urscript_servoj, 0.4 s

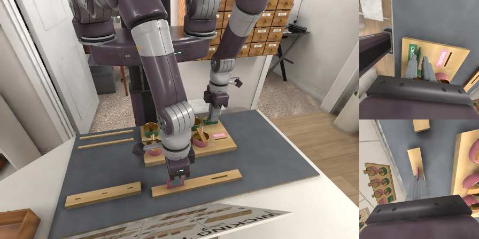R joints -22 79 -13 86 0 28 -68, 501 -8 56, 0 0 -100, -100 0 0, 3. L joints 4 49 25 131 -1 -24 -93, 262 201 69, -1 -1 -100, 100 -1 -1, 16. Torso joints 896. Base. Camera 796 -77 513, -76 20 -62, 24 97 1
servoj([-0.3877, 1.3763, -0.2290, 1.5029, 0.0080, 0.4864, -1.1907]) # right
rq_move(248) # right
servoj([0.0629, 0.8526, 0.4383, 2.2790, -0.0142, -0.4227, -1.6280]) # left
rq_move(212) # left
set_torso([0.896])
set_base([0.000, 0.000, 0.0000])

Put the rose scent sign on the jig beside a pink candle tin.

servoj([-0.4628, 1.2463, -0.2297, 1.6093, 0.0053, 0.5111, -1.1130]) # right
rq_move(254) # right
servoj([0.2303, 0.6719, 0.4076, 2.3909, -0.0190, -0.3230, -1.7911]) # left
rq_move(104) # left
set_torso([0.892])
set_base([0.000, 0.000, -0.0003])
